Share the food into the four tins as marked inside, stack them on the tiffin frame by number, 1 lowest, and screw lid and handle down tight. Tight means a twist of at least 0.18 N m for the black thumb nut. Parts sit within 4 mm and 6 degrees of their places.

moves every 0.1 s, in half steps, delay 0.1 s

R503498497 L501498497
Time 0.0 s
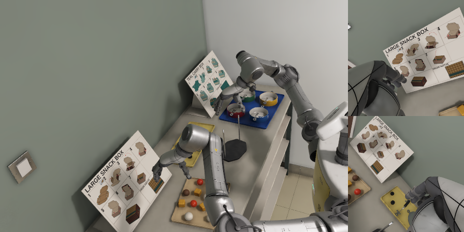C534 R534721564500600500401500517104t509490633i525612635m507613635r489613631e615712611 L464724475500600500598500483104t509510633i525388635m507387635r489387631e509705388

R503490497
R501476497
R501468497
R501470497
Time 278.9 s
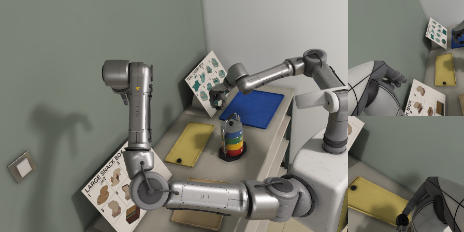C534 R528729590499600500417499555010t516532634i517569635m507548568r489546561e644680577 L441651487500600501517500402104t509510633i525388635m506387635r489387631e456662401

R605534523499470498500
R583542517500476500500
R550542510498484501500
R520534502497492499500
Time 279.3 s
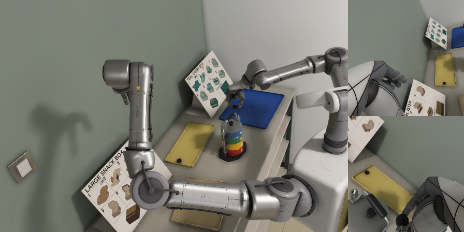C534 R546735594500600501408499539010t516532634i517569635m507548568r489546561e659681574 L442651487500600500517500402104t509510633i525388635m507387635r489387631e456662401

hold
hold
hold
hold
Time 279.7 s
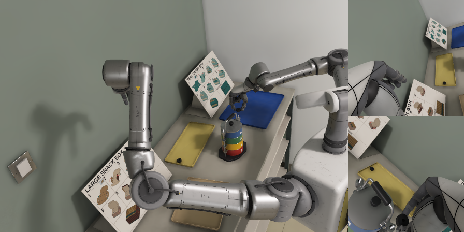C534 R548739595500600499407500536010t516532634i517569635m507548568r489546561e661683574 L441651487500600500517500402104t509510633i525388635m506387635r489387631e456662401

hold
hold
R500500500
hold
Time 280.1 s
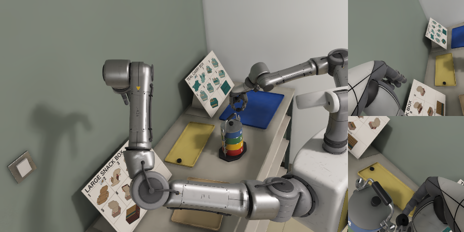C534 R549739595500600499407500536010t516532634i517569635m507548568r489546561e661683574 L441651487500600500517500402104t509510633i525388635m507387635r489387631e456662401

hold
hold
R501500497
R501504497
R501510497
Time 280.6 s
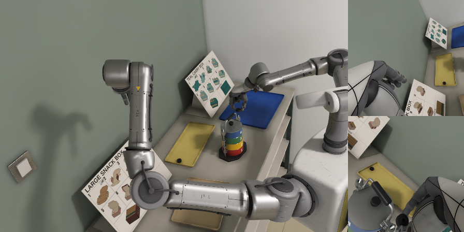C534 R548740595500600499407500536010t516532634i517569635m507548568r489546561e660683574 L441651487500600500517500402104t509510633i525388635m506387635r489387631e456662401

R502512499
R502510499
R502510499
R501510497
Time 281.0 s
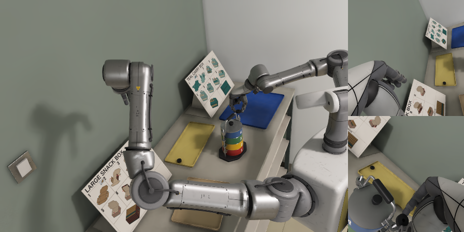C534 R548742595500600499407500536010t516532634i517569635m507548568r489546561e660684574 L441651487500600500517500402104t509510633i525388635m507387635r489387631e456662401

R501510497
R501510497
R502510499
R502510499
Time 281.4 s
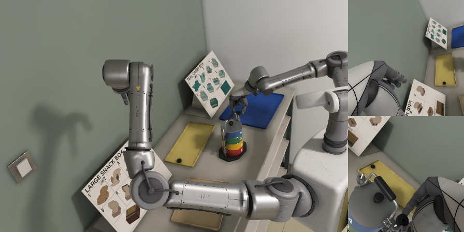C534 R548745595500600499407500536010t516532634i517569635m507548568r489546561e660686575 L441651487500600500517500402104t509510633i525388635m507387635r489387631e456662401

R502510499
R501510497t501508498i501494499
R501510497
R501510497
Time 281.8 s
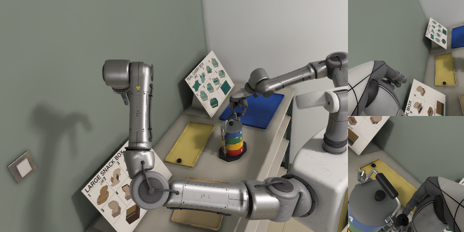C534 R548747595500600499407500536010t516533634i517569635m507548568r489546561e660687575 L441651487500600500517500402104t509510633i525388635m506387635r489387631e456662401

R502508499
hold
hold
hold
R502500499500514500500t501509497i501491497e490498502
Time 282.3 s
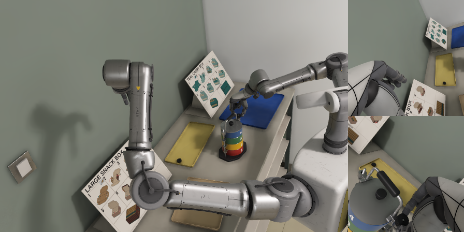C534 R548749595500600499407500536010t516533634i517569635m507548568r489546561e660688575 L441651487500600500517500402104t509510633i525388635m506387635r489387631e456662401

R500500500502534499500t501515495i501486495
R500500500502564499500t502516495i502485495
R502500499500588500500t502517495
R502500499501602502500t502517495i502486496
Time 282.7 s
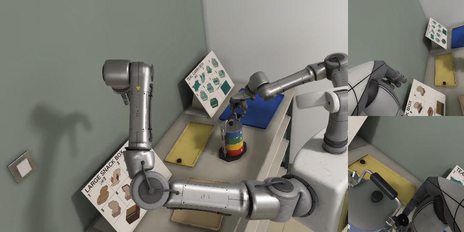C534 R548749595500600499423501564010t516533634i517568635m507548568r489546561e656690576 L441651487500600500517500402104t509510633i525388635m506387635r489387631e456662401

R500500500502604499500t502517495e417516515
R500500500502604499500t502517495
R503498501501596497500t502517495
R503498501501562497500t502517495i502487496
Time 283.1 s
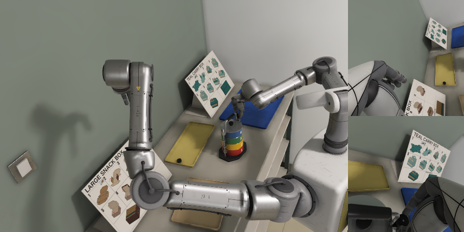C534 R548749595499600499478500597010t516532634i517567635m507548568r489546561e645692578 L441651487500600500517500402104t509510633i525388635m507387635r489387631e456662401

Rt502517495
Rt502517495
Rt502518495
Rt501513496i501490497
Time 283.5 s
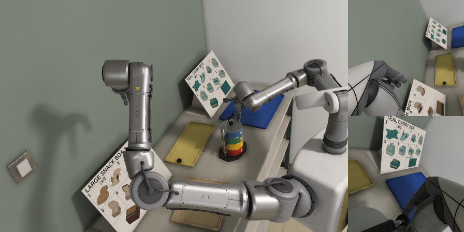C534 R548749595500600500505500600010t516532634i517567635m507548568r489546561e637693578 L441651487500600500517500402104t509510633i525388635m507387635r489387631e456662401

R503498501500486500500t500504499i500497499
R503496501500466500500t500499500i500501500
R503496501500436500500e552490495
R502498499500412500500i500501500
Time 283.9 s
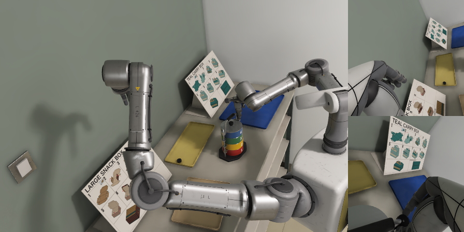C534 R548749595500600500494500600012t515530634i516568635m507548568r489546561e640693578 L441651487500600500517500402104t509510633i525388635m506387635r489387631e456662401

R504498498500400500500t500500499i500501500
R503498497499404503500t500498500i500503500e568486487
R498496490499436503500
R496496480
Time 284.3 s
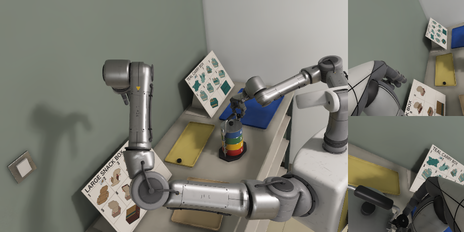C534 R548749595501600500435501576014t515529634i516570635m507548568r489546561e654690576 L442651487500600501517500402104t509510633i525388635m506387635r489387631e456662401

R502498473i500501500m500499504r500499504
R511498476i500501500m500499506r500498505
R517498493
R517500510
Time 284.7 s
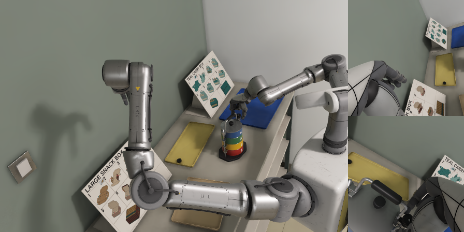C534 R548748591500600500427500568019t515527634i516577636m507547572r489544565e658689576 L441651487500600500517500402104t509510633i525388635m506387635r489387631e456662401

R517500519
R522500521i500493499
R527500517i500492499
R523500514i500491499
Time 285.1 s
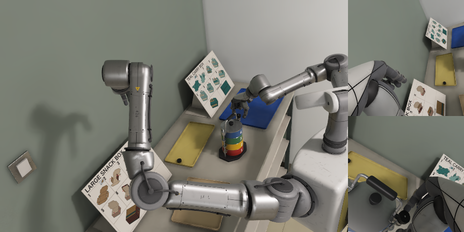C534 R551749594500600500427500568020t515527634i516578636m507547574r489544566e661689575 L441651487500600500517500402104t509510633i525388635m506387635r489387631e456662401

R496498526i500491499
R466498538i500493499
R463498520i500501500m500500502r500500502
R478498494i500504501m500499503r500500504
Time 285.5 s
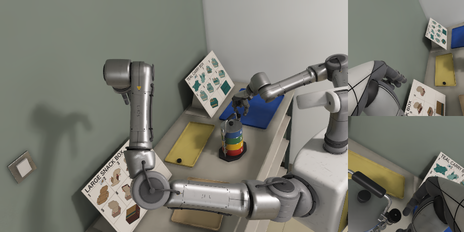C534 R550749599500600499427500568015t515527634i516570635m507547574r489544566e658690575 L442651487500600501517500402104t509510633i525388635m507387635r489387631e456662401

R489496479m500499504
R485496476i500503500m499500502
R478498479i500501500m499501502
R477498481t501507499
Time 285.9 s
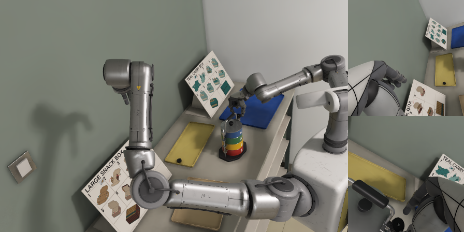C534 R546749597500600500427500568023t514521635i517574635m507546577r489544569e654691577 L442651487500600500517500401104t509510633i525388635m507387635r489387631e456662401

R504498468t502509499m500500501e502494499
R534498457t502511498
R540498477t501506499r500499501
R526498504t500499500m500500501
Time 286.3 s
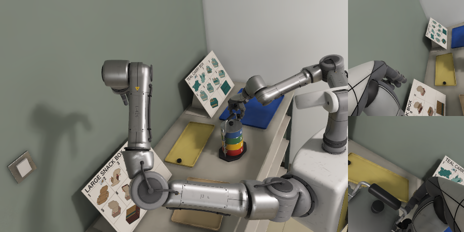C534 R548749591500600500427500568016t515529634i517575636m507547578r489544569e658690576 L441651487500600500517500402104t509510633i525388635m506387635r489387631e456662401

R517500521
R520500522i499495499
R526500515i499494499
R523498514i500493498
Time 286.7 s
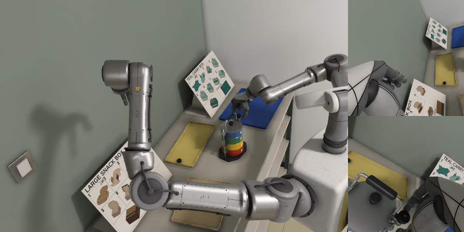C534 R551749594500600500427500568019t515528634i516579636m507547579r489543570e661689575 L441651487500600500517500402104t509510633i525388635m506387635r489387631e456662401

R496498526t500499500
R466498538i500495499
R461500521i500500501r500500501
R478498494i500502501m500500501
